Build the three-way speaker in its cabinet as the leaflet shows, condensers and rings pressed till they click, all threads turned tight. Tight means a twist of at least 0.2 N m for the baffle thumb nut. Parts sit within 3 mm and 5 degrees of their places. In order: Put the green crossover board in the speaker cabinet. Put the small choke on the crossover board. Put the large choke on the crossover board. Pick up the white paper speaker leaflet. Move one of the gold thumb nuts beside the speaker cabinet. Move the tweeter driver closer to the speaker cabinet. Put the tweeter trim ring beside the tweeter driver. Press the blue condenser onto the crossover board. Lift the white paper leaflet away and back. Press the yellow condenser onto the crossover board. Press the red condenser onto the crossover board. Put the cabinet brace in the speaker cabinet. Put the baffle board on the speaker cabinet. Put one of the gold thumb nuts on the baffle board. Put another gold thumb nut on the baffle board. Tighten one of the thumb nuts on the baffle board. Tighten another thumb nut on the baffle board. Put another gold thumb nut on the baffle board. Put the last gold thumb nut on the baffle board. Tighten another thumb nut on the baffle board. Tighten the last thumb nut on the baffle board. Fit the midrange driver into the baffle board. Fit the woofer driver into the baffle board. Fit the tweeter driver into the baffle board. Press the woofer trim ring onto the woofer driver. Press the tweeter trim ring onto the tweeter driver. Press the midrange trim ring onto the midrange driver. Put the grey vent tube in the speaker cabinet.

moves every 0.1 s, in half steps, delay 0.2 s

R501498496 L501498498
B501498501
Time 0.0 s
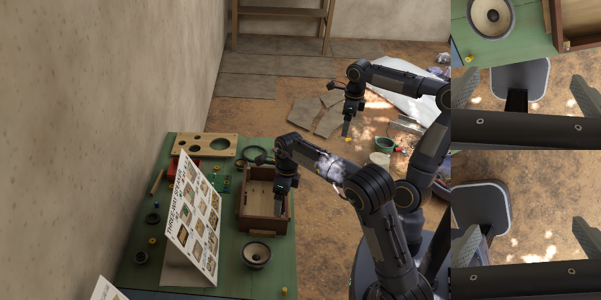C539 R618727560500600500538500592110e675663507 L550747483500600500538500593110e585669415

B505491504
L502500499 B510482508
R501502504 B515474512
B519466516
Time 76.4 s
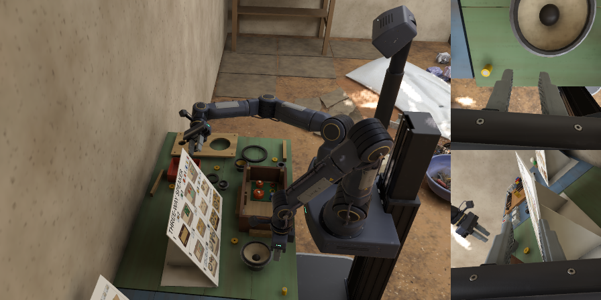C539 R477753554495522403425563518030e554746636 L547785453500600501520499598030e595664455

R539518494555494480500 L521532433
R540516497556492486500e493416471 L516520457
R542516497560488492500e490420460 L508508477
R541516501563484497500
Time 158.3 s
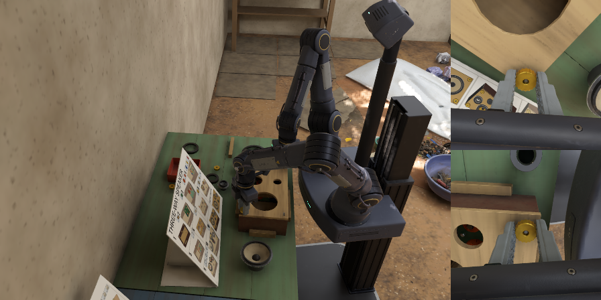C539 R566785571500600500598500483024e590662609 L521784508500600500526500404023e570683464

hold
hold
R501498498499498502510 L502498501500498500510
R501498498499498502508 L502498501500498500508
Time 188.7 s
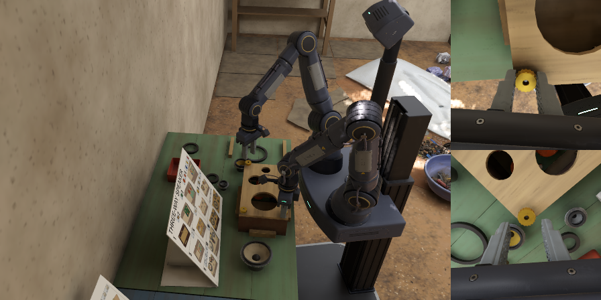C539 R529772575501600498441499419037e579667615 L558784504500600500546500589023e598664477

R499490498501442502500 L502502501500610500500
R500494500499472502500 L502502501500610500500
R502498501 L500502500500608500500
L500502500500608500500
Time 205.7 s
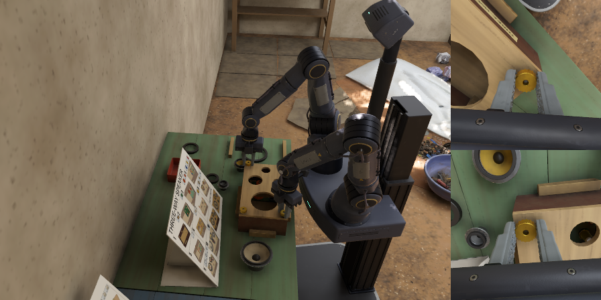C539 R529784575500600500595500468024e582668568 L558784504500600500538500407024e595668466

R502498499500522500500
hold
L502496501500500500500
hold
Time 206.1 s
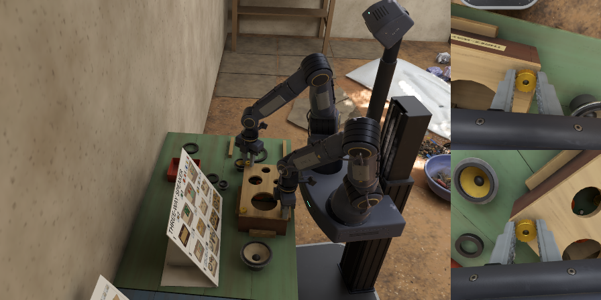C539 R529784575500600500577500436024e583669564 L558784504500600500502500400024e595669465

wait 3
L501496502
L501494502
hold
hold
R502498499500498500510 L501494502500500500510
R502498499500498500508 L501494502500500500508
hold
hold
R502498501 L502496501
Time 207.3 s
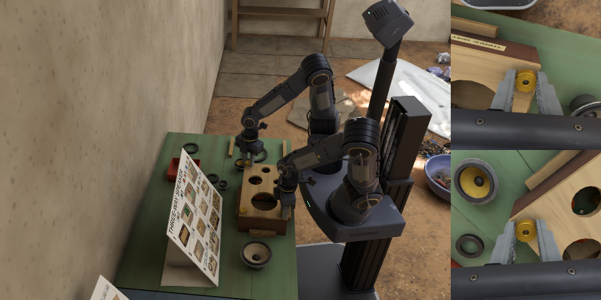C539 R529784575500600500577500436029e583669564 L557784504500600500502500400030e595669465

hold
R501500502500476500500 L502500501500476500500
R502500501500436500500 L502500501500434500500
R501498502500408500500 L502498501500406500500
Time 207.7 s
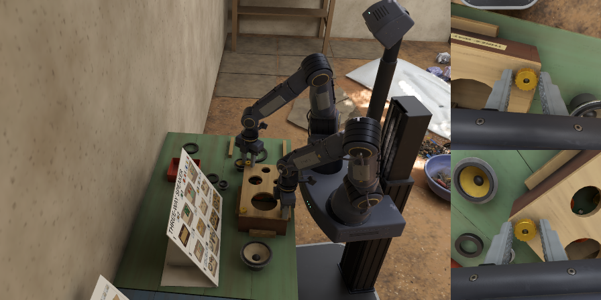C539 R529784575500600500582500442032e583669565 L557784504500600500510500400032e595669465

R501498502500398500500 L502498501500396500500
R502498501500396500500 L502498501500396500500
R502498501498396499500 L502500501498396499500
R502498501498396499500 L502500501498394499500
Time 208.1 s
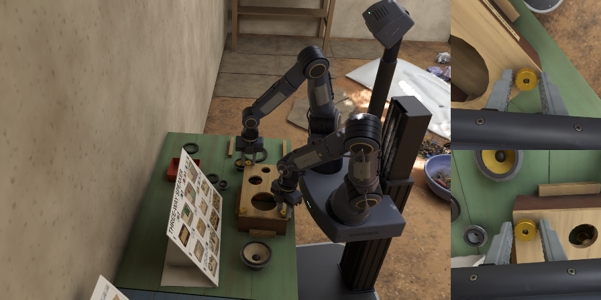C539 R529784575500600501599500512032e581666576 L557784504500600500574500433032e596667468

R502498501500396500500 L501498502500394500500
R502498501500398500500 L502498501500394500500
R502498501500398500500 L502498499498396499500
R502498501500396500500 L502498501498394499500
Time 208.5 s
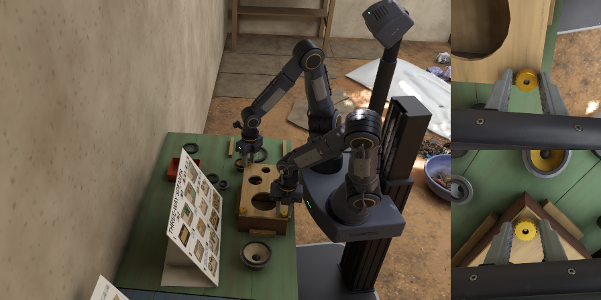C539 R529784575500600500562500578032e578665586 L557784504501600500600499506032e597666471

R502500501500396500500 L501498502499394502500
R502500501500396500500 L502500501499394502500
R502498501500398500500 L502500501500396500500
R502498501500398500500 L502498501500396500500
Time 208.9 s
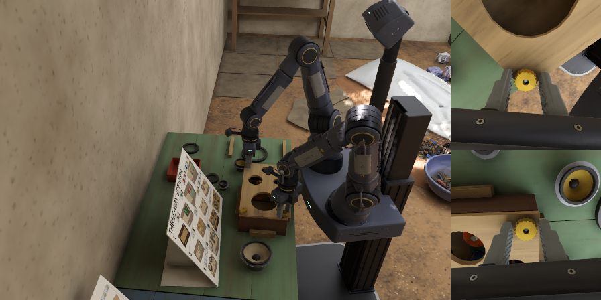C539 R529784575500600500488500599032e576665595 L557784504500600500565500576032e598665474

R502498501500398500500e492504523 L502498501500396500500e504494522
R502498501500396500500 L502500501500394500500
R502498501500398500500 L502500501500396500500
R502500501500398500500 L502498501500398500500
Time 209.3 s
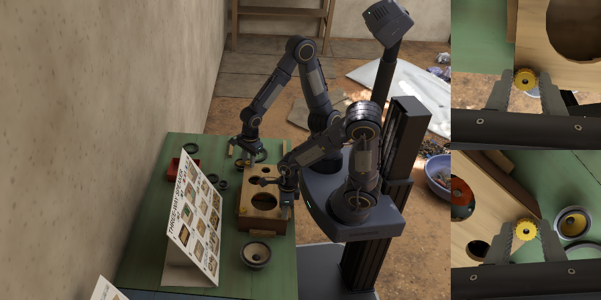C539 R529784575500600500421500562032e574666601 L557784504500600500491500600032e598663479

R502500501500396500500 L502498501500396500500
R502498501500398500500 L502500501500396500500
R502498501500396500500 L502500499500394500500
R502498501500396500500 L502498499500394500500
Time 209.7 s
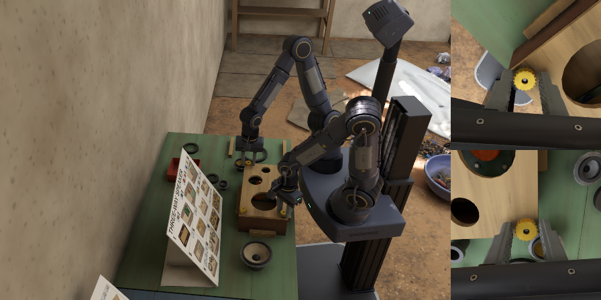C539 R529784575500600500401500490032e572668606 L557784504500600500424500565032e599663483

R502500501500398500500 L502498501500396500500
R500500500500396500500 L502498501498394499500
R500498500500398500500 L502500501498396499500
R502498501500396500500 L502500501500396500500
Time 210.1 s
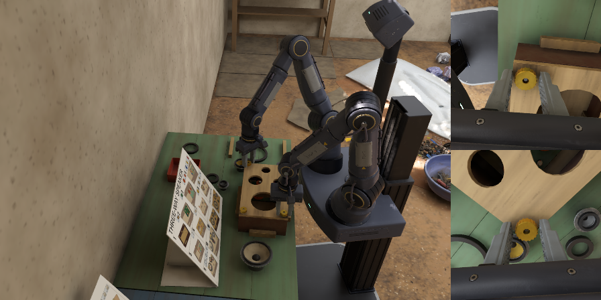C539 R529784575500600500437500422032e571669611 L557784504501600500400501490032e600662488

R502498499499396502500e496506513 L502498501499396502500
R502500499499420502500 L502498499499418502500
R502498501500464500500 L502500499500464500500
L500500500500492500500
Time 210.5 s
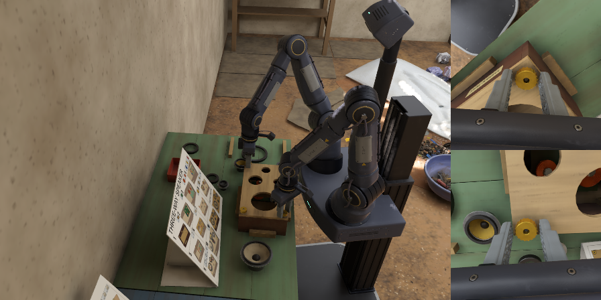C539 R529784575500600500503500400032e570671615 L558784504500600500432500427032e601661494

R502500499500500500500
hold
hold
R502498501 L502500499500500500500
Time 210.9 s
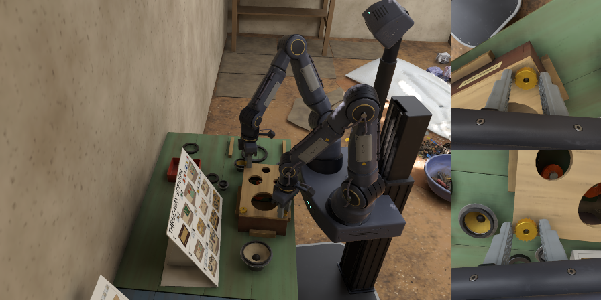C539 R529784575500600500508500400032e569671615 L557784504500600500435500424032e601661495

hold
hold
L502500501
hold
hold
R502498501500500500468 L502500499500500500468
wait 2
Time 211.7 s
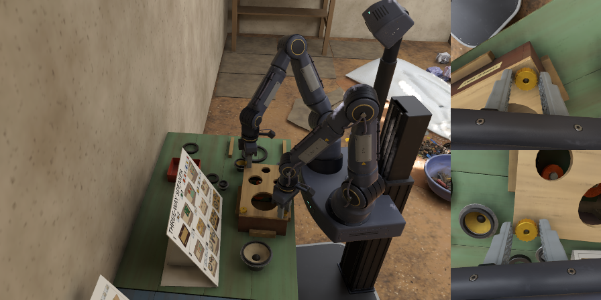C539 R529784575500600500507500400032e570671615 L557784504500600500435500424032e601661495

L502498501
hold
hold
R502500501500506500500 L502498501500508500500
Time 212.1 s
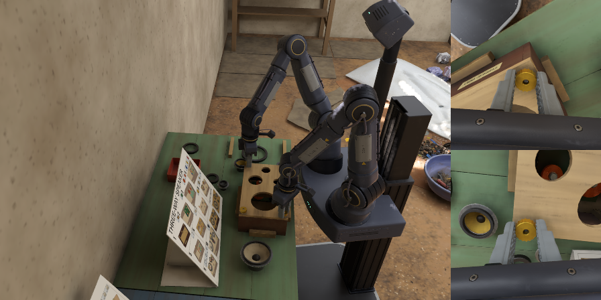C539 R529784575500600500507500400023e570671615 L557784504501600500435500424024e601661495

R502500501500542500500 L502498501500544500500
R502500501500582500500 L502498501500584500500
R502500501500602500500 L502498501500602500500
R502500501500604500500 L502498501502604501500
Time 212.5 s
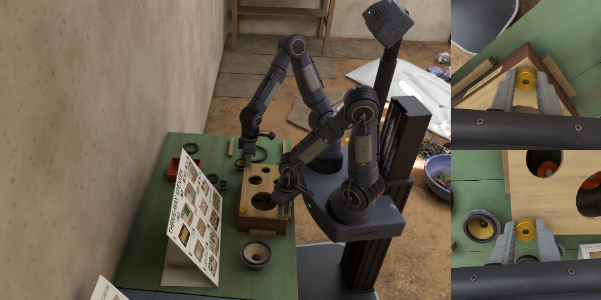C539 R529784575500600500476500403023e570670613 L557784504501600500414500449024e600661492

R502500501500604500500 L502498501502606501500
R502500501500602500500 L502498501500602500500
R502500501500604500500 L502498501500604500500
R502500501500606500500 L502498501500606500500
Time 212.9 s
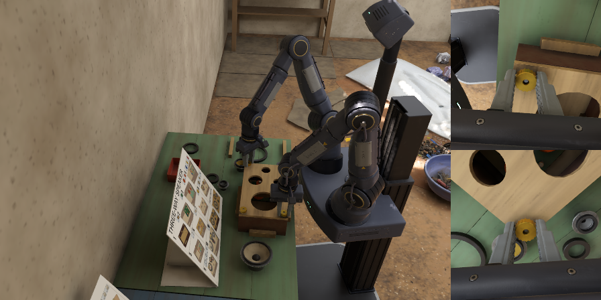C539 R529784575500600500415500447023e571669609 L557784504500600500403500525024e599662486

R502500501500602500500 L502498501500604500500
R502500501500604500500e510492470 L502498501500606500500
R502500501500602500500 L502498501500604500500
R502500501500604500500 L502498501500604500500
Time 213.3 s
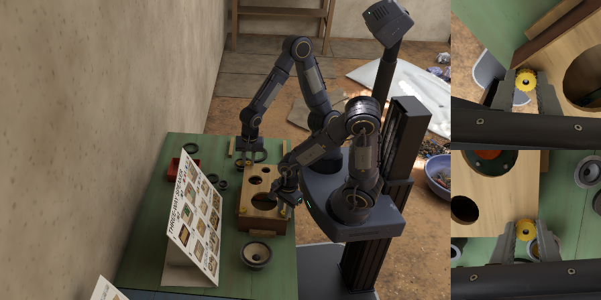C539 R529784575500600500403500523023e573667604 L558784504500600500450500587024e599663481

R504498501500602500500 L502498501501602498500
R504498501500602500500 L502498501501604498500
R504498501500602500500 L502498501502604501500
R504498501500602500500 L501498502502604501500
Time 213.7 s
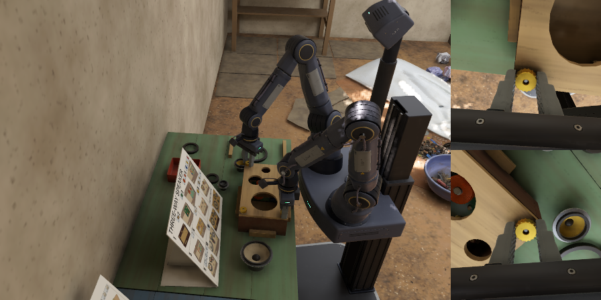C539 R529784575500600500448500586023e575666598 L558784504501600500527500596024e598664477

R504498501500602500500 L502498501500604500500
R504498501500602500500 L502498501500604500500
R504498501500604500500e510498457 L502498501500604500500
R504498499500604500500 L501498502502606501500
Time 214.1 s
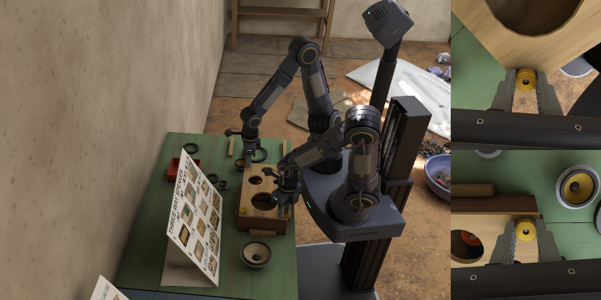C539 R529784575500600500522500597023e577665592 L557784504500600500587500549024e597665473

R504498499500602500500 L501498502502604501500
R504498499500604500500 L501498502500606500500
R504498499500604500500 L501498502500606500500
R504498499500604500500 L501498502500606500500
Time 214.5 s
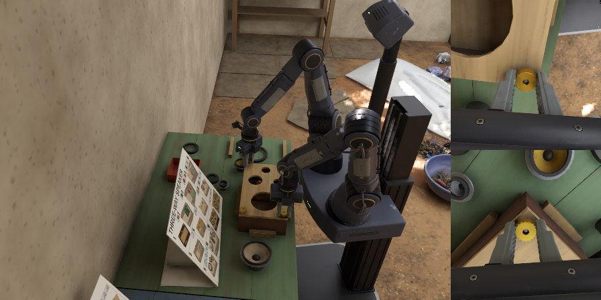C539 R529784575500600500585500553023e579665582 L557784504500600500596500473024e596667470

R504498499500602500500 L502496501500604500500
R502498499500604500500 L502496501502606501500
R502498499500604500500 L502496501500606500500
R502498499500594500500 L501496502500598500500
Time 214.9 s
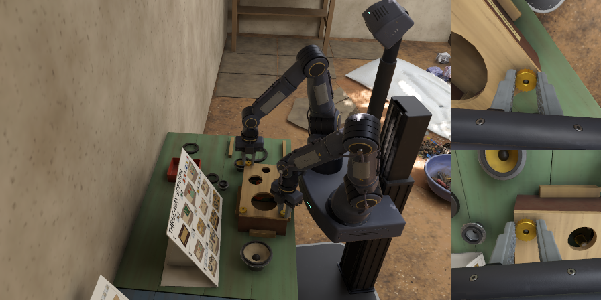C539 R529784575500600500597500477023e582667572 L557784504500600500547500412024e595668467

R502498501500558500500 L501496502500560500500
R502498501500520500500 L501496502500520500500
hold
hold
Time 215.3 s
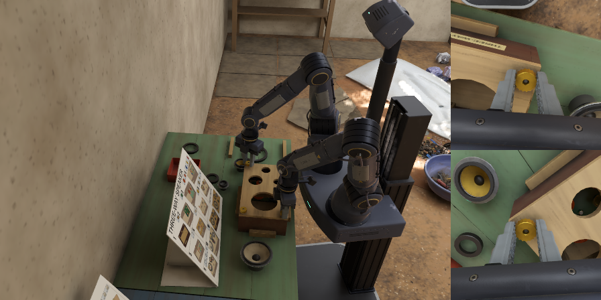C539 R529784575500600500577500436023e583669565 L557784504500600500503500400024e594669465

R502498501500500500510 L501496502500500500510
R502498501500500500508 L501496502500500500508
hold
hold
R502500501
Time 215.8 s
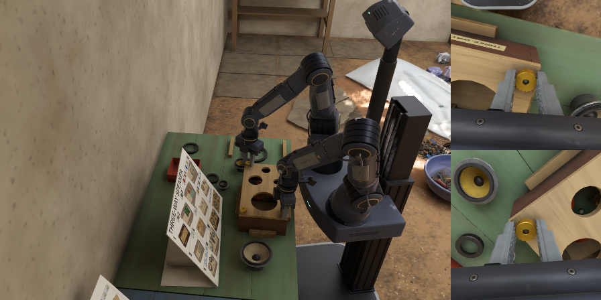C539 R529784575500600500577500436033e583669565 L557784504500600500502500400034e594669465

hold
R502500501500476500500 L502500499500476500500
R502498501500434500500 L502500499500434500500
R501498502500406500500 L501498502500406500500
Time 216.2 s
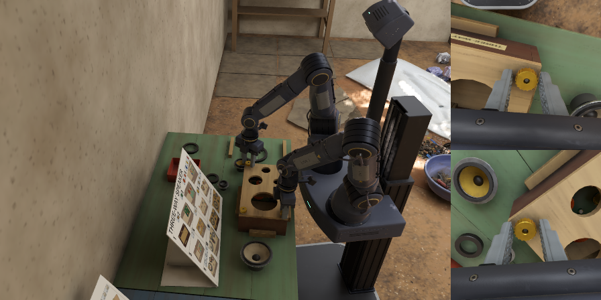C539 R529784575500600500582500442031e583669566 L557784504500600500509500400032e595669465

R501498502500398500500 L501498502500396500500
R502498501500398500500 L502500501500396500500
R502498501500396500500 L502500501500394500500
R502498501500396500500 L502498501498394499500
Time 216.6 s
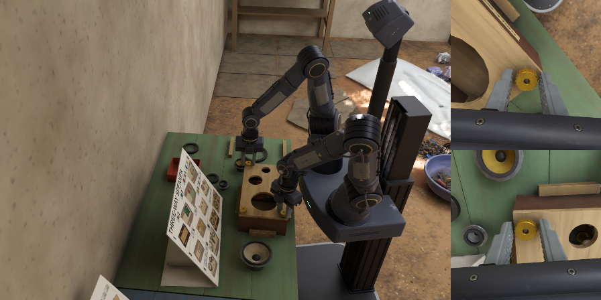C539 R529784575500600501599500512031e581666576 L557784504500600500574500433032e595667468

R502498501498396499500 L502498501498394499500
R502500501498398499500 L502498501500396500500
R501500502500400500500 L502500501500396500500
R502498501500400500500 L502500501500396500500
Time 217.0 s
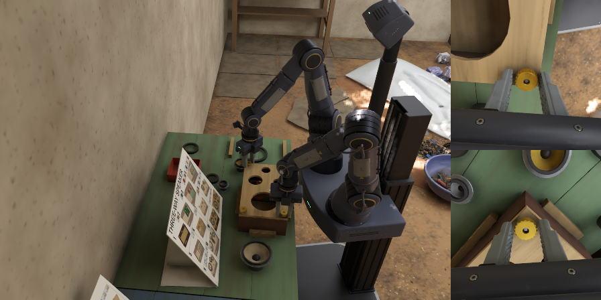C539 R529784575500600500561500579031e578665587 L557784504501600500600499507032e596666471

R502498501500396500500 L502498501500394500500
R502498501500398500500 L502498501498398499500
R502498501500396500500 L502498501498396499500
R502498501500398500500 L502500501500396500500
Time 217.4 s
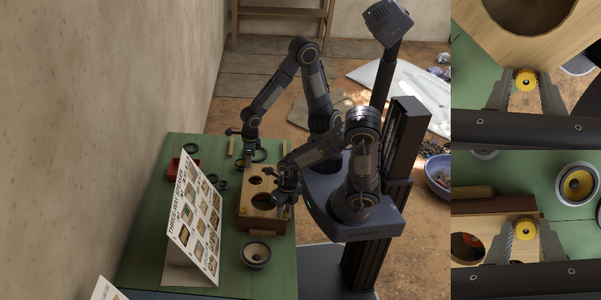C539 R529784575500600500488500599031e576665595 L557784504501600500565500576032e597665474

R502500501500398500500e492504521 L502500501500394500500
R502500501500396500500 L502498501500394500500
R502498501500394500500 L502498501500394500500
R502498501500398500500 L502500501500396500500
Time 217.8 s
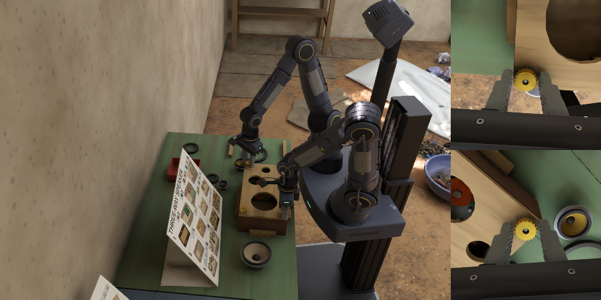C539 R529784575500600500422500562031e574666601 L557784504501600500492500600032e598664478

R502498501500396500500 L502500501498394499500e505494528
R502498501500396500500 L502498501498396499500
R502498501499398502500 L502498501499396502500
R501500498499396502500 L502498499499394502500
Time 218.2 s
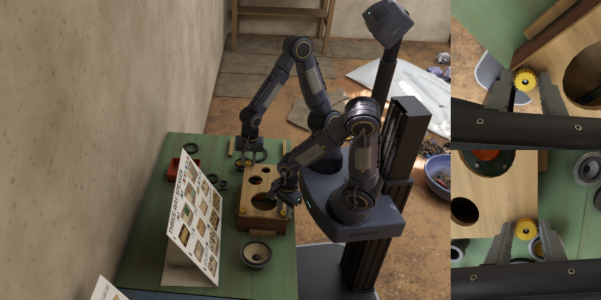C539 R529784575500600500401500489031e573668606 L557784504501600500424501565032e599663483

R502500499500398500500 L502500501500396500500
R502500501500396500500 L502500501500394500500
R502498501500396500500 L502498501500394500500
R502498501502396501500 L502498501500396500500
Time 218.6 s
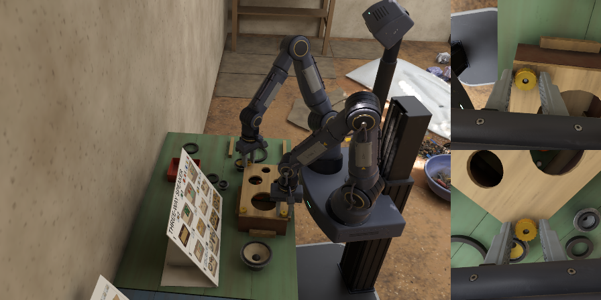C539 R529784575500600500437500422031e571670611 L557784504500600500400500491032e600662488

R502498501500398500500 L502500501500398500500
R502500501500422500500 L502500499498420499500
R502500501500462500500 L502498499498462499500
R502498499 L502498501499490502500
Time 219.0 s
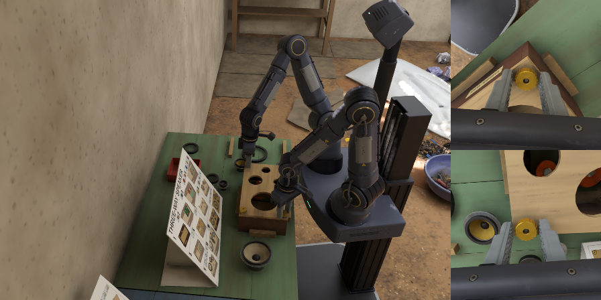C539 R529784575500600500503500400031e569671615 L557784504501600500431501427032e601661494

hold
hold
hold
R502500501500500500468 L501500498500500500468
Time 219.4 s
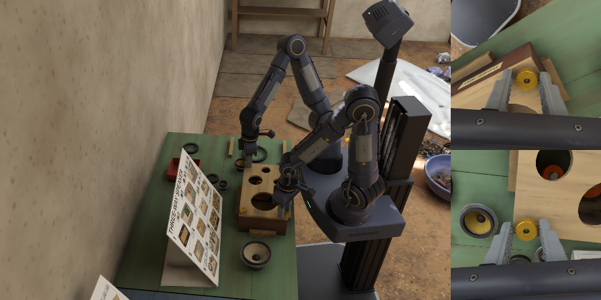C539 R529784575500600500508500400031e569671616 L557784504500600500435500424032e601661495

hold
hold
L502498501
hold
R502498501
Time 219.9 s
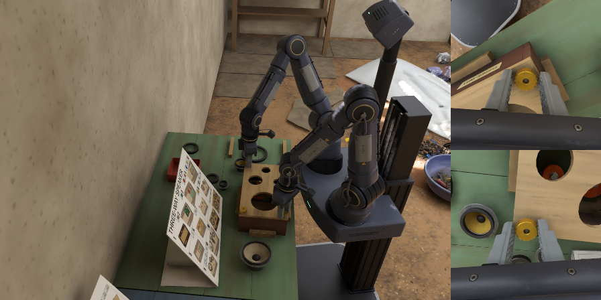C539 R529784575500600500508500400024e569671616 L557784504500600500435500424025e601661495

R502498501500508500500 L502498501500508500500
R502498501499544502500 L502498501500546500500
R502498501499582502500e506488477 L502498501500586500500
R502498501500600500500 L502498501500604500500
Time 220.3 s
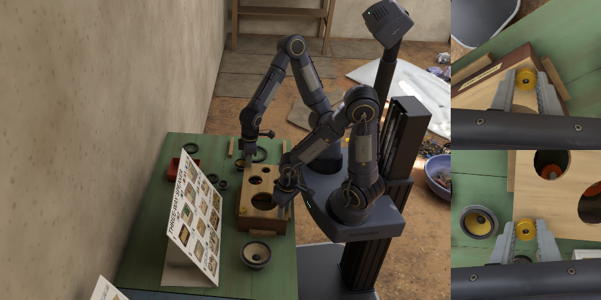C539 R529784575500600500494500400024e570671615 L557784504500600500424500435024e601661493

R502498501500604500500 L502498501500608500500
R502498501500602500500 L502498501501606498500
R502498501500604500500 L502498501501610498500
R502498501500604500500 L502498501502608501500
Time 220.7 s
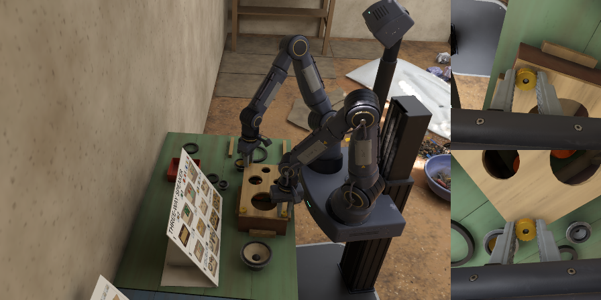C539 R529784575500600500426500433024e571669610 L557784504500600500400500509024e599662487

R502498501500604500500 L502498501502608501500
R502498501500602500500 L500498500500606500500
R502498501500604500500 L500498500500610500500
R502498501500602500500 L500498500500606500500
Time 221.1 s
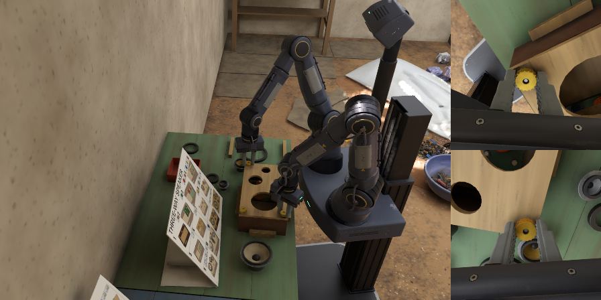C539 R529784575500600500400500505024e572667605 L558784504500600500439500579024e598663481

R502498501500604500500 L500498500500610500500
R502498501500602500500e512494470 L500498500500608500500
R502498501500602500500 L499498502500606500500
R502498501500604500500 L499498502500608500500
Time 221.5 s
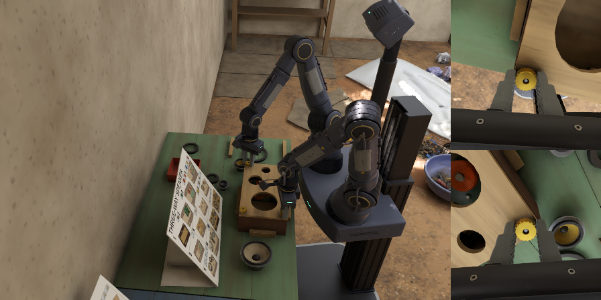C539 R529784575500600500432500573024e574666600 L558784504500600500515500599024e598664477

R502498501500604500500 L499498502502608501500
R502498501500602500500 L499498502502606501500
R502498501500602500500 L501498502502608501500
R502498501500604500500 L501498502500610500500
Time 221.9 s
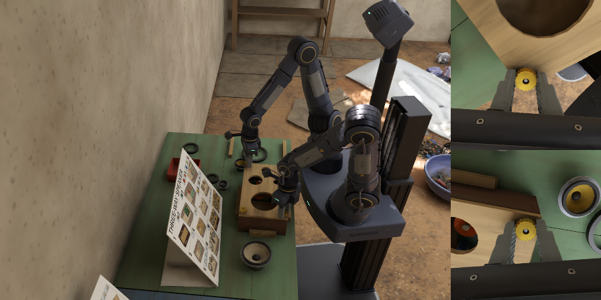C539 R529784575500600500503500600024e576665593 L558784504500600500582500557024e597665473

R502498501500604500500 L501498502500610500500
R502498501500604500500e513500452 L501498502502610501500
R502498501502604501500 L502498501502602501500
R502498501502604501500 L502498501500564500500
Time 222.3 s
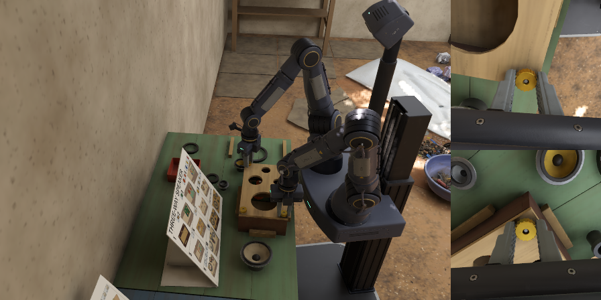C539 R529784575500600500573500569024e579665585 L557784504500600500598500479024e596667470

R502498501500602500500 L502498501500524500500
R502498501500602500500
R502498501500604500500
R502498501502602501500
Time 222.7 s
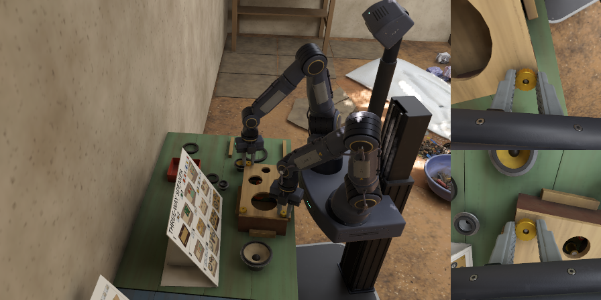C539 R529784575500600500600500497024e581666575 L557784504500600500588500453024e596667469

R502498501502596501500
R502498501500560500500
hold
R502498501500502500500
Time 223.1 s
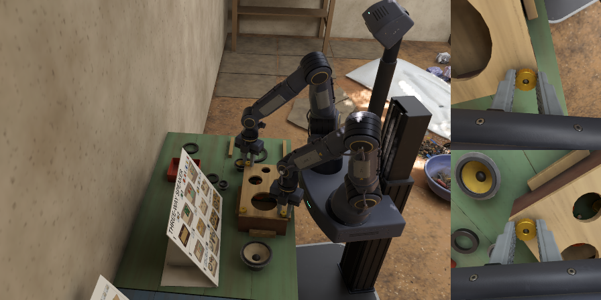C539 R529784575500600500578500437024e583669565 L557784504500600500588500453024e596667469

hold
R502498501500500500510
R502498501500500500508
hold
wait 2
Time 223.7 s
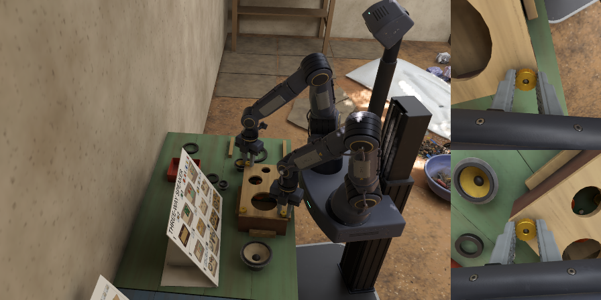C539 R529784575500600500577500436032e583669565 L557784504500600500588500453024e596667469

hold
R502498501500492500500 L502498501500506500500
R502498501500456500500 L502498501500530500500
R502498501500418500500 L502498501500558500500
R502500501499400502500 L501498502500570500500
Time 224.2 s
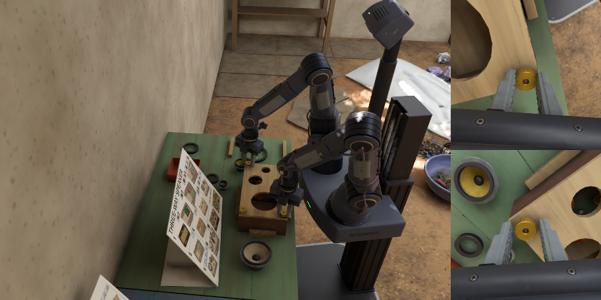C539 R529784575500600500581500442032e583668567 L557784504500600501586500450024e596667468

R502500501500398500500 L501498502500564500500
R501498502500398500500 L502498501499540502500
R501498502500398500500
R504498501500398500500 L502498501500504500500
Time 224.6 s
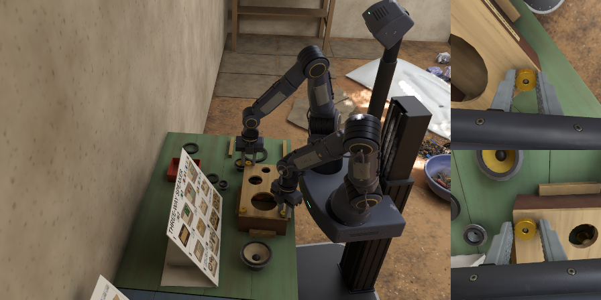C539 R529784575500600501599500512032e580666578 L557784504501600500555500417024e595668467

R502498501500398500500
R502498501500398500500
R502498501500396500500
R502500501500396500500
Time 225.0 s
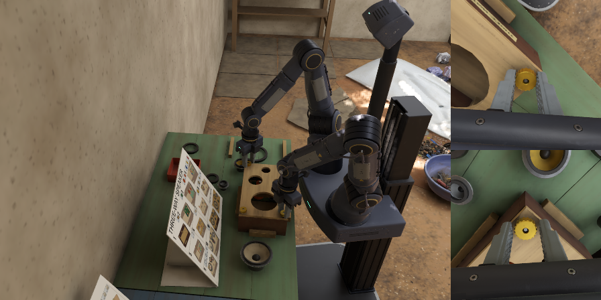C539 R529784575500600500562500578032e578665588 L557784504500600500553500415024e595668467

R502500501500396500500
R502498501500396500500
R502498501500396500500
R502500501500398500500
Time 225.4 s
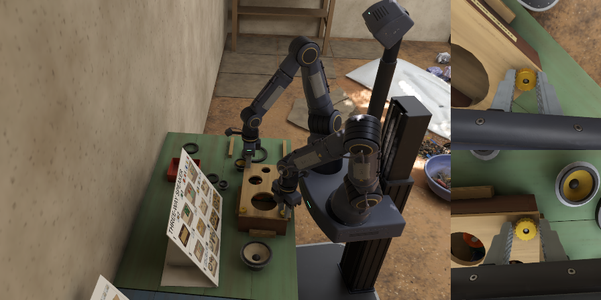C539 R529784575500600500488500599032e576665596 L557784504500600500553500415024e595668467

R502498501500398500500
R502498501500396500500
R502498501502398501500
R502500501502398501500
